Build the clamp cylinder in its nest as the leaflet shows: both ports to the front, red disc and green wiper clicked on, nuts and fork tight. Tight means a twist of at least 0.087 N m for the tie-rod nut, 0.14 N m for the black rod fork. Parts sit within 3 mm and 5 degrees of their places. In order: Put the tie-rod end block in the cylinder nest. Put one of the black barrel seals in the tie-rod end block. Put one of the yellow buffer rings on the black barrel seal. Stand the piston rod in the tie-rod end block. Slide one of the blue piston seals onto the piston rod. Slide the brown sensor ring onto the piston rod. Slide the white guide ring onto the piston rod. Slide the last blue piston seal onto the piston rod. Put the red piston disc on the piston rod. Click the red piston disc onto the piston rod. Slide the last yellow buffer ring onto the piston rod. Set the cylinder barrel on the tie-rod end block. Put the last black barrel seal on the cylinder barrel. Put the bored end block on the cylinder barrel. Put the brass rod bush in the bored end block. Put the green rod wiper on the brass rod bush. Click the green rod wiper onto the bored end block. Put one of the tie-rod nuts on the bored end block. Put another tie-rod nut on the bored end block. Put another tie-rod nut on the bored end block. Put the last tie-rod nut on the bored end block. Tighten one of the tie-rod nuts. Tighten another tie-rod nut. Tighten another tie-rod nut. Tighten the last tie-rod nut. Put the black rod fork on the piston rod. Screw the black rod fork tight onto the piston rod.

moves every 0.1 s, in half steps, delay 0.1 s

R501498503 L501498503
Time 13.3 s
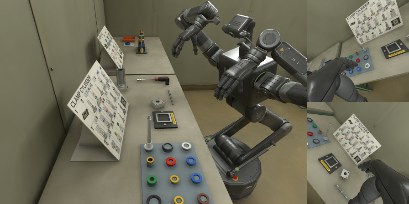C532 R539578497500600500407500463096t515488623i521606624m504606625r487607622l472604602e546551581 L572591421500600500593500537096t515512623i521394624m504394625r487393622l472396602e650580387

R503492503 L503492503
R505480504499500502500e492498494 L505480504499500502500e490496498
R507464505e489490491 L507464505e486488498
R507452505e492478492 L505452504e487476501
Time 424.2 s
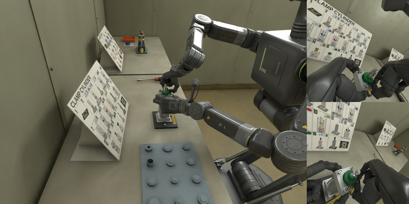C532 R517614460500600500423500564002t517534605i519559606m507544569r490540562l479540556e557547518 L513615448492534594600500508052t516486624i523420625m507420625r490457556l478458551e594598348

R501498503500420500500t501502501i499499502m500500505r500500505l500499504e515498572
R500498500498452499500t501502499i499499500r500500504
R502500501498484499500t501506497i500495498m500500502r500501501l500500501
R502500501500524500500t501510495i501491495m500500497r500500497l501500497
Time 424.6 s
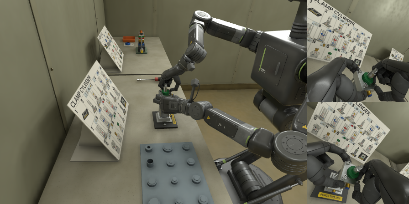C532 R517614460500600501401500512001t517535606i518559607m507543573r490540565l478539559e560546532 L513615448492534594600500508052t516486624i523420625m507420625r490457556l478458551e594598347

R502500501500556500500t501511495i502491496r500500497l501501497
R503500499500588500500m500500497r500500497l501501498e484500421
R504500500500610500500i502491495m500500497r500500497l501501498
R503500499502620501500t502511495m500500497l500500498
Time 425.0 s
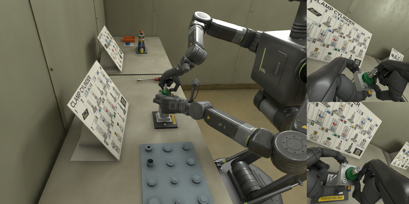C532 R517614460500600500410500543000t517536605i519557607m507543570r490540562l479540556e558546525 L513615448492534594600500508052t516486624i523420625m507420625r490457556l478458551e594598347

R503500497501614498500t502508496i501493496r500500498e492530407
R503500499501576498500t500503499i500498499m500500501r500500501l500500501
R502498501500528500500t500499500i500501500m500500502
R503500503500464500500t500498500i500502500
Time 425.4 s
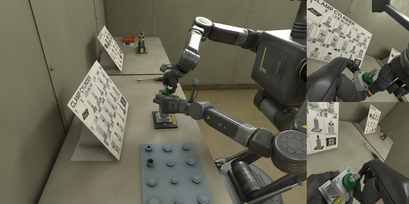C532 R517614460500600500461500592000t517537605i520557607m507543567r490540560l479540554e556550508 L513615448492534594600500508052t516486624i523420625m507420625r490457556l478458551e594597348

R499500506500414500500t501497501i500502500
R499498506500388500500e508474588
R500498504500384500500
R501500503501398498500i500501501
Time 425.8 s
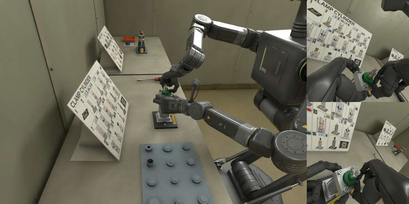C532 R517614460500600500424500564002t517534606i519559607m507543569r490540561l479540556e557547518 L513615448492534594600500508052t516486624i523420625m507420625r490457556l478458551e594598348

R501498503500418500500i499499501m499500505r500500505l500499504e515498572
R502500501498450499500t500502499i499499500
R502500501498484499500t501507497i500495498m500500502r500500501l500499501
R502500501498524499500t501511495i501492496m500500497r500500497l500500497
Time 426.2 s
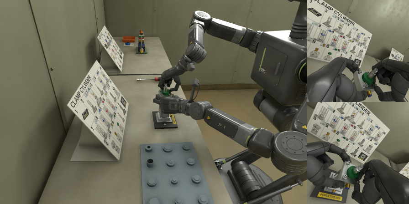C532 R517614460500600501401500512002t518534606i519559607m506543573r491540565l479539559e560546532 L513615448492534594600500508052t516486624i523420625m507420625r490457556l478458551e594598347

R502500501500558500500t501511495i502491496l501500497e489498450
R503500499500588500500t501511495m500500497r500500497l501501498
R503500499500608500500m500500497r500500497l501501498
R503500499500618500500i501491495m500500497l500500498e487522399
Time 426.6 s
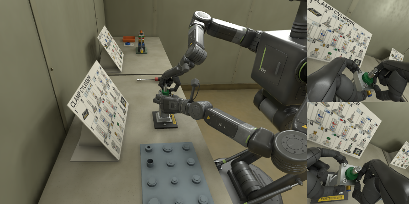C532 R517614460500600500410500544000t517536605i520557607m506543570r491540562l479540556e558546524 L513615448492534594600500508052t516486624i523420625m507420625r490457556l478458551e594597348

R503500499502612501500t502508496i500493496l500500499
R503500499503576499500t501503499i500498499m500500501r500500501l500500501
R502500501501526498500t500499500i501500500m500500502
R501500503498464499500t500498500i500501500
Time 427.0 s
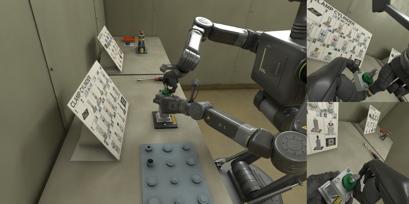C532 R517614460500600501460499592000t517536605i519558607m506543567r491540560l479540554e556550508 L513615448492534594600500508052t516486624i523420625m507420625r490457556l478458551e594598347

R500500504498414499500t500497501i500501500e505476565
R500500504500386500500 Lt503463490i499519497m498517496
R500498504500384500500t500499500
R501500503500396500500i500501500e516490590
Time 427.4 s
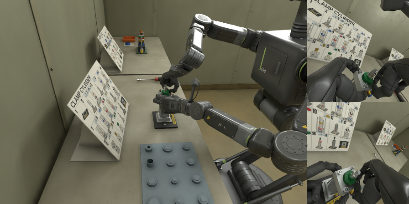C532 R517614460500600501424500565002t517534606i519559607m506543569r491540561l479540555e557547518 L513615448492534594600500508052t516486624i523420625m507420625r490457556l478458551e594597348

R501500503498416499500t500500499
R502498501498452499500
R502498501497482501500
Rt500501500
